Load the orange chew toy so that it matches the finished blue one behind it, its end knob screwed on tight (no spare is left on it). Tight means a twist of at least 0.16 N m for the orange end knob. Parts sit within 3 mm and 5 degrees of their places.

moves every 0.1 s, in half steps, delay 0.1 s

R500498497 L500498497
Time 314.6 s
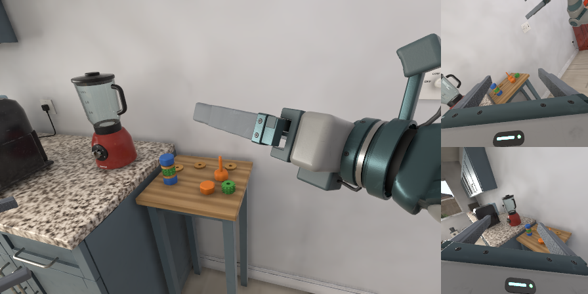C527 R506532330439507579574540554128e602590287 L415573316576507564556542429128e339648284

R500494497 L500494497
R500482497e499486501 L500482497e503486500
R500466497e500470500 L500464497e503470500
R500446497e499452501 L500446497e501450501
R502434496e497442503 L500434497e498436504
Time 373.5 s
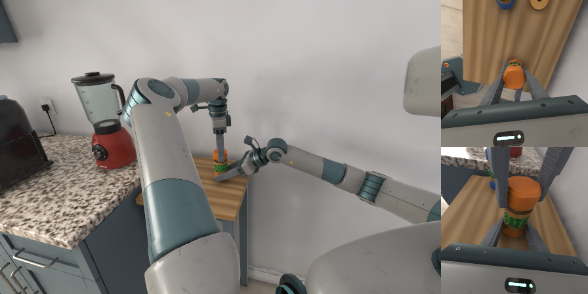C527 R493632444422554530536500593056e622620395 L496611443500600500501500600056e463535364

L500498497501652501500e491528511
L500498497500652500500
L499498499500652500504
L500498497500652500500
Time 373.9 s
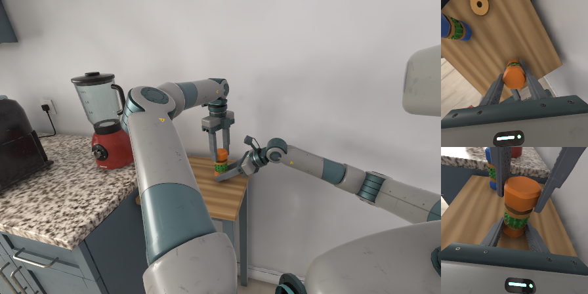C527 R493632444422554530536500593056e622620395 L496611442500600500576500565056e461539365

L501498499501652499500
L501498499501652499500
L501498499501650499500e497524508
L501498499501650499500
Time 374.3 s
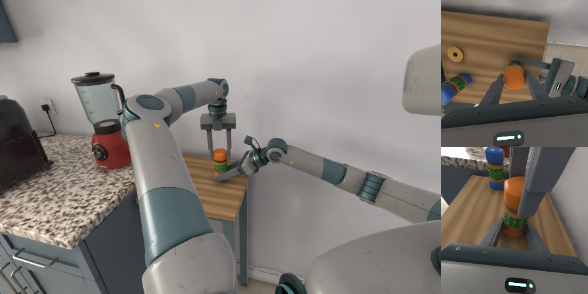C527 R493632444422554530536500593056e622620395 L496611442500600500599500485056e459543365

L501498499501650499500
L501498499501652499500
L504498499501652499500
L504498499501652499500
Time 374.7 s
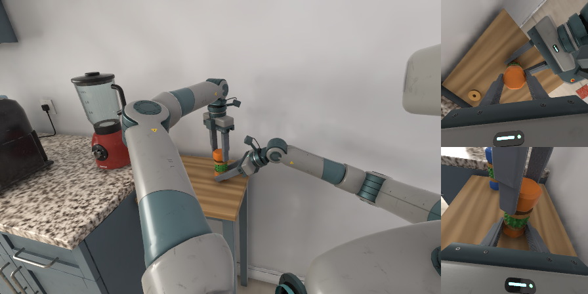C527 R493632444422554530536500593056e623620395 L496611442500600500554500416056e457546366

L504498499500650500500e505520509
L503498497500650500500
L503498497500652500500
L503498497501652499500
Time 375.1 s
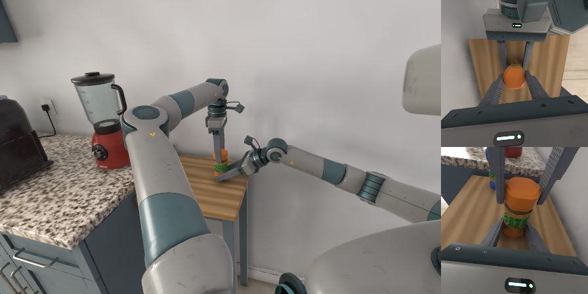C527 R493632444422554530536500593056e623620395 L496611443500600500472500404056e457549367

L503498497500652500500
L503498497500650500500e505512506
L503498497500650500500
L502498496500648500500
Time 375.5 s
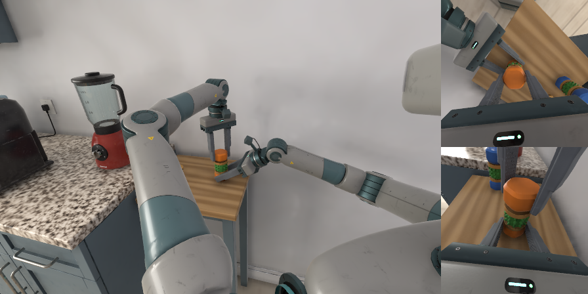C527 R493632443422554530536500593056e623620395 L496611443500600500409500459056e456552367

L502498496500614500500
hold
L502498496500528500500
hold
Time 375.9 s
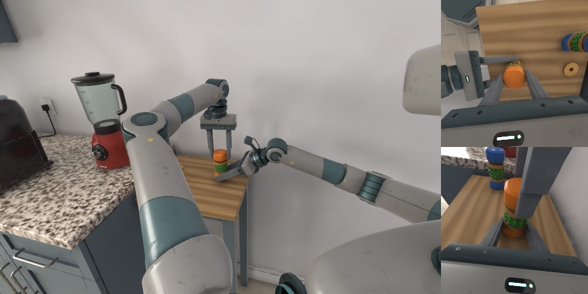C527 R493632443422554530536500593056e623620395 L496611443500600500403500525056e456553368

hold
hold
L502498496499452499511
L502498496499404499500e510490502
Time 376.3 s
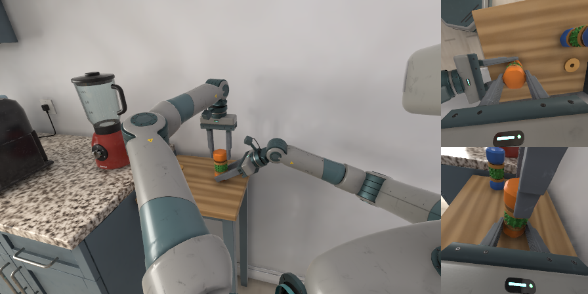C527 R493632443422554530536500593056e623620395 L496611443500600500404500529056e456553368

L500498497500368500500
L500498500500354500500
L501498499500350500500e511480497
L501498499500350500500
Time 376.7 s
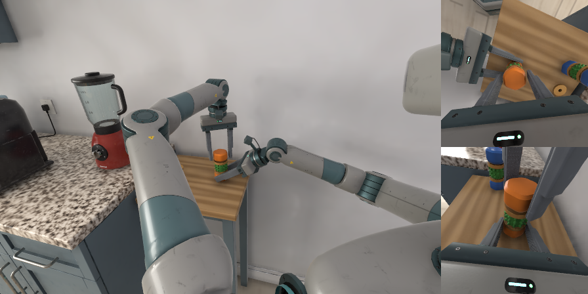C527 R493632443422554530536500593056e622620395 L496611442500600500405500468067e456551367

L500496497500350500500
L500496497500350500500
L500498497500350500500
L501498499500350500500
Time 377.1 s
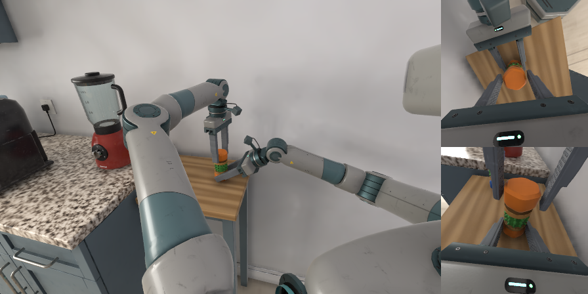C527 R493632443422554530536500593056e622620395 L496611443500600500461500408067e457548367

L501498499500348500500
L501498499501348501500e511484497
L500498497501348501500
L500498497500350500500
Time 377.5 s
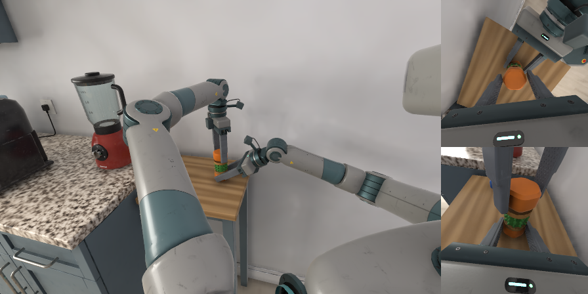C527 R493632443422554530536500593056e622620395 L496611443500600499545499410067e458545366

L500498497501386499500
L500498497500472500500
L502498496500560500482e503512506
L503498497500618500500
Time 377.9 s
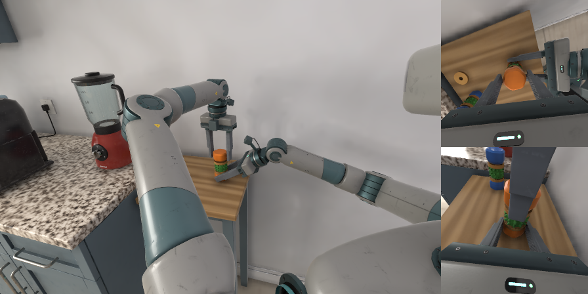C527 R493632443422554530536500593056e622620395 L496611443500600500589500455067e459543365

L500500497500640500500
L500500497500648500500
L500500497500650500500e498522507
L500500497500650500500
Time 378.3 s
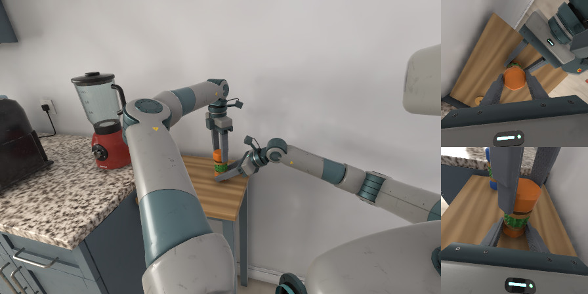C527 R493632444422554530536500593056e622620395 L496611443500600500538500408056e458545366

L501500499500652500500
L501500499500652500500
L501500499501652499500
L501500499501650499500
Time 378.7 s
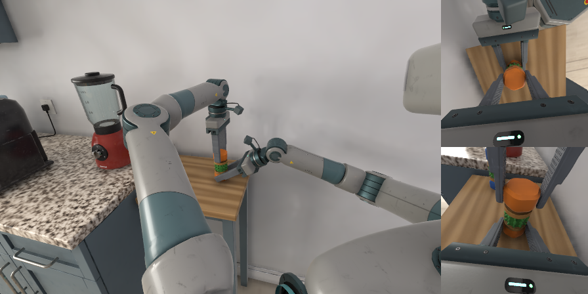C527 R493632444422555530536500593056e622620395 L496611442500600499455499411056e457548367

L501500499501650499500e501514504
L501500499501650499500
L501500499501650499500
L501498499501622499500
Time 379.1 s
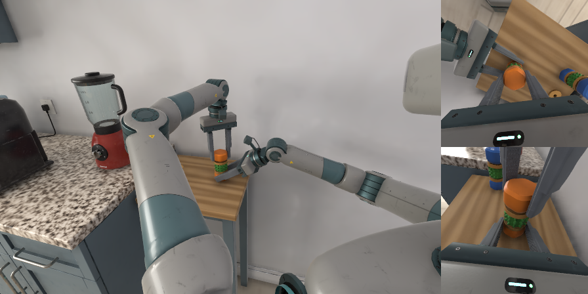C527 R493632444422555530536500593056e622620395 L496611442500600500403500475056e457551367

L501498499500576500500
hold
hold
hold
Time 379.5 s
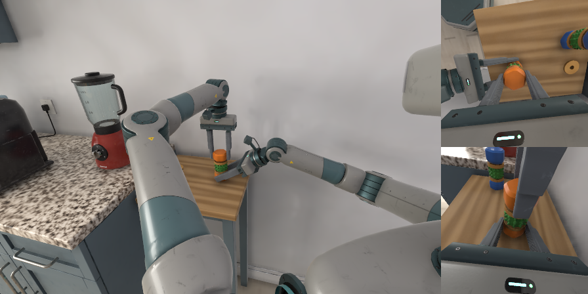C527 R493632444422555530536500593056e622620395 L496611442499600500404499527056e456552368

hold
L501498499501458499511
L501498499501414499500
L501498499501380499500
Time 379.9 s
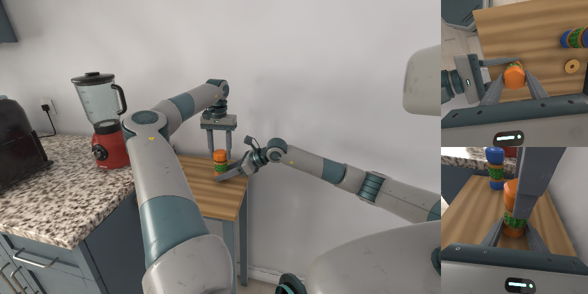C527 R493632444422555530536500593056e622620395 L496611442499600500404499528056e456552368

L502498496500368500500
L502498496500364500500e510488502
L500498497500362500500
L500498497500362500500
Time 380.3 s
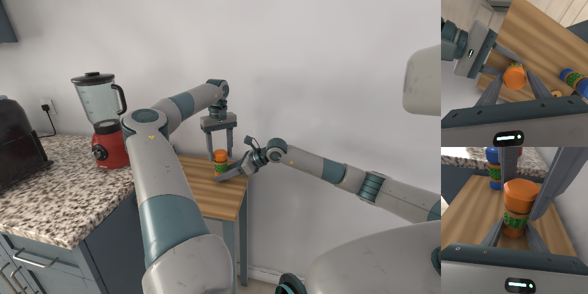C527 R493632444422555530536500593056e622620395 L496612443500600500410500456067e457551367

L501498499501362499500
L501498499501364499500
L503498497500364500500e513486499
L500498497500362500500
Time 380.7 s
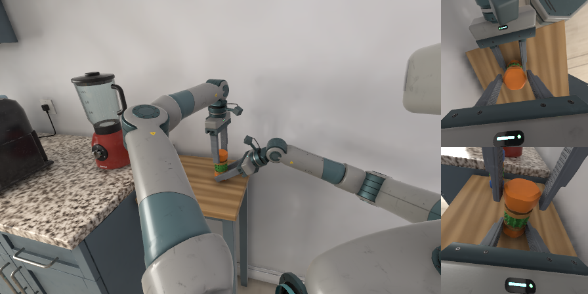C527 R493632444422555530536500593056e622620395 L496612443500600500468500405067e457548367

L501496499500362500500
L500496497500362500500
L500498497500378500500
L500498497500454500500
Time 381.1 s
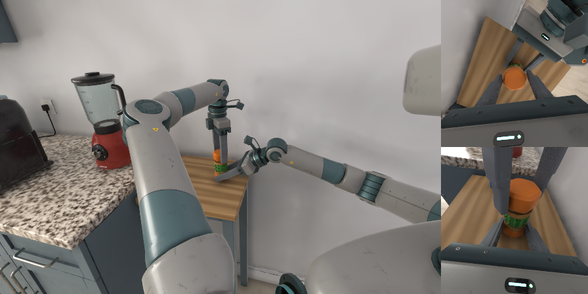C527 R493632444422555530536500593056e622620395 L496612443500600500544500410067e458545366

L501498499501540499482
L500498497501606499500e498518507
L500500497500636500500
L500500497500648500500
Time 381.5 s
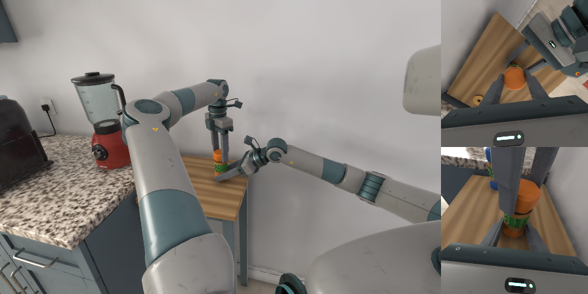C527 R493632444422555530536500593056e622620395 L496611443500600500544500410056e458545366

L500500497500650500500
L500500497501650499500
L501500499501650499504e501518507
L501500499501652499500
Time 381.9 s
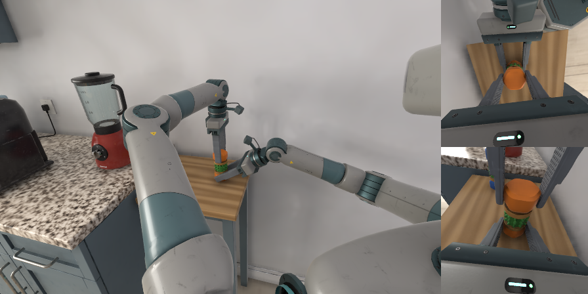C527 R493632444422555530536500593056e622620395 L496612442500600499463499407056e457549367

L501500499503652500500
L501498499501644499500
L501498499501628499500
L501498499501610499500
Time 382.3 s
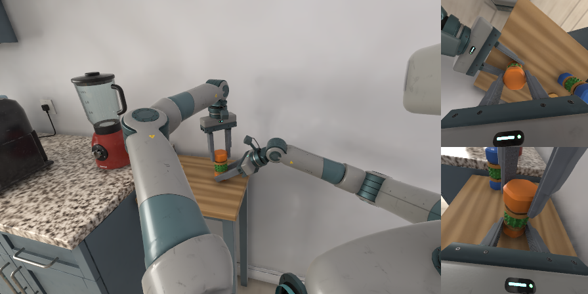C527 R493632444422555530536500593056e622620395 L496612442500600499406499466056e456551367

L501498499501592499500
L501498499501568499500
L501498499500542500500
hold
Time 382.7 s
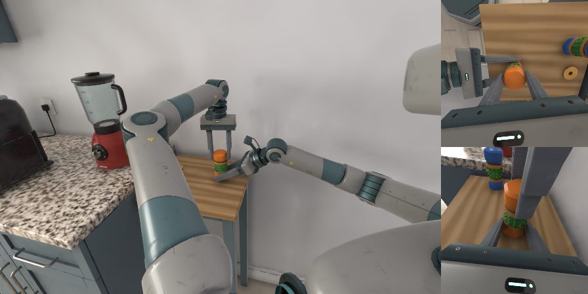C527 R493632444422554531537500593056e622620395 L496612443500600500402500520057e456553368

L503498497500510500500
hold
hold
L502498496500504500524
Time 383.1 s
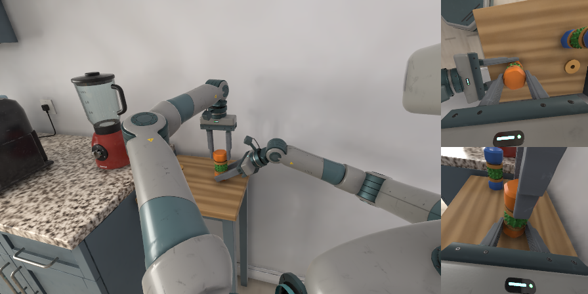C527 R493632444422554531537500593056e622620395 L496612443500600500404500527056e456553368

hold
L500498497
hold
R501498499500500500524 L500496497
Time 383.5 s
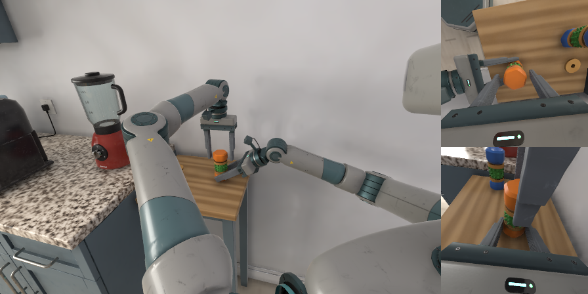C527 R493632443422554530536500593056e622620395 L496612442500600500404500529080e456553368

L500480497500494500500
R503494497 L501458499500488500500
R517482492 L501428499500478500500
R533466485 L501406499500472500500e533450497
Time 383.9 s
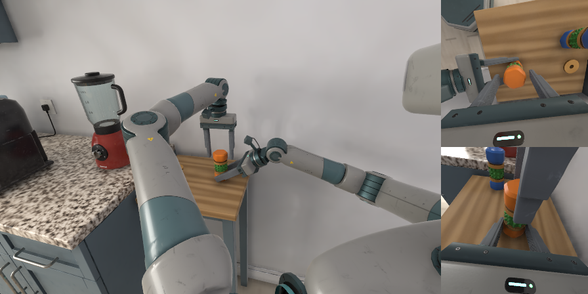C527 R493632443422554530536500593056e622620395 L496609442500600500403500526080e456552368

R557442476 L502398496500466500500
R573426469 L502402496501464501500
R583416466 L502420496500468500500
R583416466 L503442497500476500500
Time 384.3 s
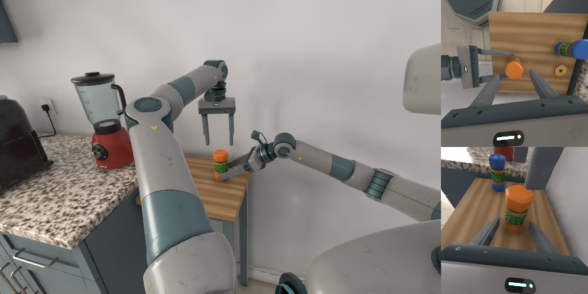C527 R499626441422554530536500593080e629617396 L496596443500600500401500512080e461543366

R572430471 L501466499500486500500
R554444476
R533466485 L500492497
R516482491
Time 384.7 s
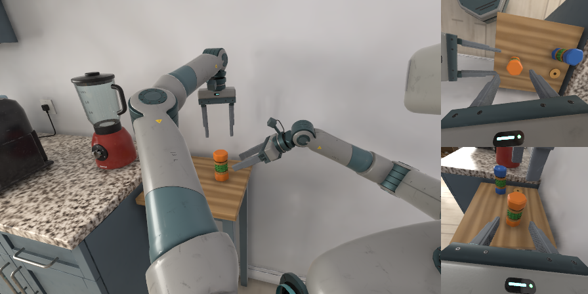C527 R512614437422554530536500593080e640612396 L496587443500600500400500498080e464540366

hold
hold
hold
hold
hold
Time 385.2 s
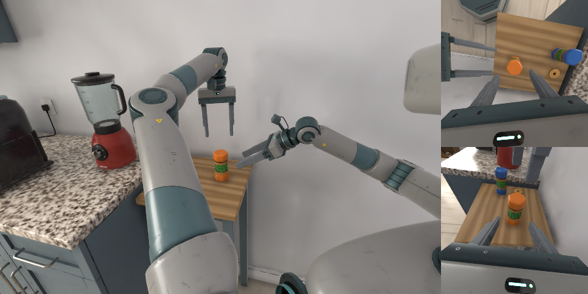C527 R515611435422554530536500593080e642611396 L496587443500600500400500498080e464539366

L499498496
hold
hold
hold
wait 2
